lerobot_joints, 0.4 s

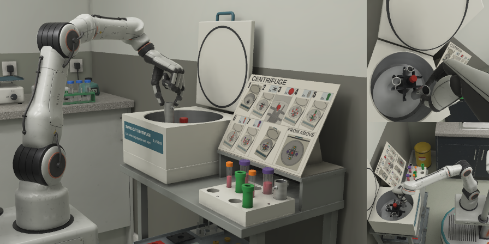R joints -31 11 81 -65 95 42, 611 189 269, -5 -7 -100, 80 -60 0, 16, tips 21 41 176, 21 93 178, 10 64 89, -14 60 80, -31 59 72. Torso joints 345. Base. Camera -341 -1316 531, 55 81 -19, 83 -56 0
{"j1.pos": -31.2, "j2.pos": 11.1, "j3.pos": 80.6, "j4.pos": -65.0, "j5.pos": 94.8, "j6.pos": 42.3, "grip.pos": 12, "thumb_x.pos": 21.1, "thumb_y.pos": 40.6, "thumb_z.pos": 176.1, "index_x.pos": 21.2, "index_y.pos": 92.9, "index_z.pos": 177.6, "middle_x.pos": 9.6, "middle_y.pos": 63.9, "middle_z.pos": 89.2, "ring_x.pos": -14.0, "ring_y.pos": 60.5, "ring_z.pos": 79.5, "little_x.pos": -30.9, "little_y.pos": 59.0, "little_z.pos": 72.4, "t1.pos": 344.5, "forward.pos": 0.0, "left.pos": 0.0, "turn_left.pos": 0.0}

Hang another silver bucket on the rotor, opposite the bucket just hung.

{"j1.pos": -31.0, "j2.pos": 10.7, "j3.pos": 82.5, "j4.pos": -62.9, "j5.pos": 91.6, "j6.pos": 43.4, "grip.pos": 1, "thumb_x.pos": 22.1, "thumb_y.pos": 51.6, "thumb_z.pos": 173.4, "index_x.pos": 22.8, "index_y.pos": 82.1, "index_z.pos": 175.0, "middle_x.pos": 9.5, "middle_y.pos": 64.0, "middle_z.pos": 89.4, "ring_x.pos": -14.2, "ring_y.pos": 60.8, "ring_z.pos": 78.9, "little_x.pos": -30.1, "little_y.pos": 58.7, "little_z.pos": 73.1, "t1.pos": 344.5, "forward.pos": -0.1, "left.pos": 0.0, "turn_left.pos": 0.0}
